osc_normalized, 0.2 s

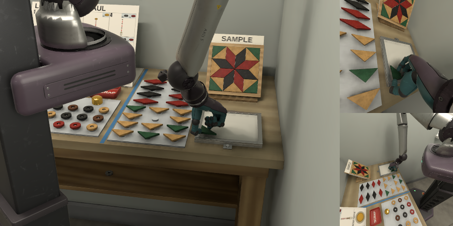R 419 -24 14, -4 0 -100, 100 4 -4, 16, tips 17 24 107, 17 67 108, 6 43 69, -10 41 62, -22 40 56. Base. Camera -315 -735 608, 57 68 -46, 76 -65 0

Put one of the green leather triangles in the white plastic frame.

[0.006, -0.003, -0.030, 0.000, 0.000, 0.000, 0.70, 0.000, 0.000, 0.000, 0.000, 0.000, 0.000, 0.000, 0.000, 0.000, 0.000, 0.000, 0.000, 0.000, 0.000, 0.000, 0.000, 0.000, 0.000]
